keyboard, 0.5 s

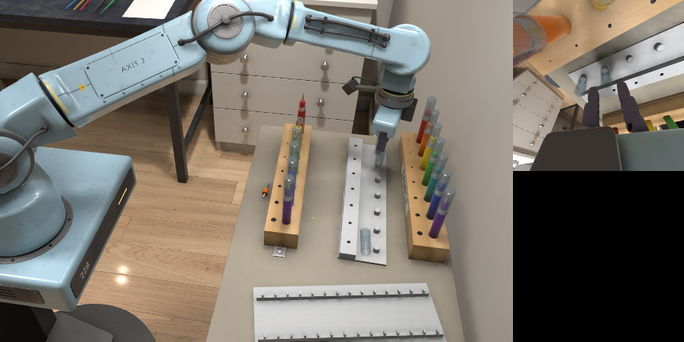R 264 607 781, -1 100 0, -40 0 -92, 25. Camera 684, 0 67 74, 100 -1 0

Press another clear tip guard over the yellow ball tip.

> f23 s1 x1
